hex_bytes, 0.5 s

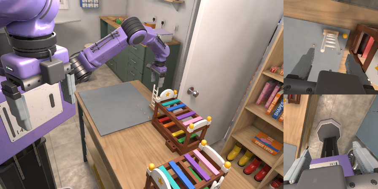R -168 249 306, 0 100 0, -50 0 -87, 94. L 151 568 1039, 0 100 0, 51 0 -86, 70. Base. Camera 793, 5 54 84, 100 -10 0

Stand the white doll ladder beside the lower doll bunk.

8008008008008008000008027FD991800800800418800800800
